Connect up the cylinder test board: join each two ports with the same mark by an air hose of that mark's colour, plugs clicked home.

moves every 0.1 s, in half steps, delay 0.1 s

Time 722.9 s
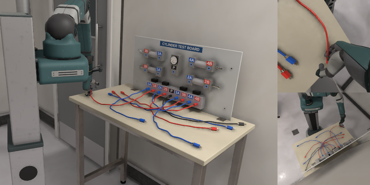C518 R436628647539567563447572455019t517522606i517571608m507542573e429497582

Rm499502504
R502490499m499502503
R502466499m500502502
R500450498501508502500i500500499m500501501
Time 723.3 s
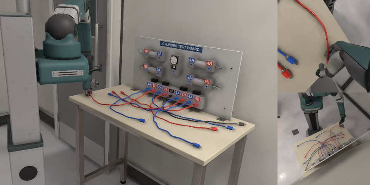C518 R436626647539567563447572455022t517522606i516574609m506544577e429496581

R499448498505518505500
R499462496506528508500i500498498m500501500
R499482496506534510500i500497498
R499498496508536510500m500500499
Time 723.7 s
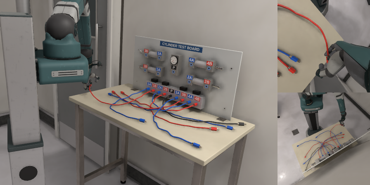C518 R436617646546567559439571466022t517522606i516574608m506545577e429488578

R497502495508536510500i500497498
R497500495507536512500i500497498
R497500495507536512500m500499500
R499502496509536513500m500499499
